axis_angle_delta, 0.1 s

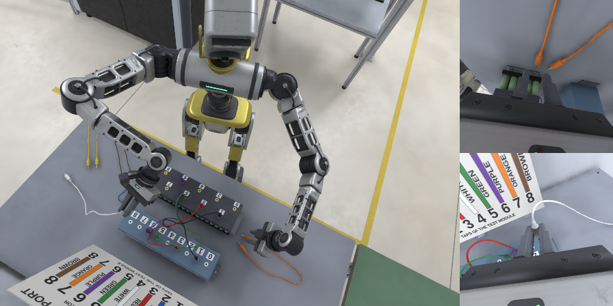R 548 -193 237, 68 -41 -61, -50 -87 3, 12. L 510 235 59, -14 -48 -87, 96 -27 0, 26. Base. Camera 717 92 1102, -46 0 -89, -19 98 9

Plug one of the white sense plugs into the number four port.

right position: 1.8 5.4 -0.9; rotation: -0.41 -0.91 0.00 10.8; gripper: 0.0
left position: 0.0 0.0 0.0
base: 0.0 0.0 0.0
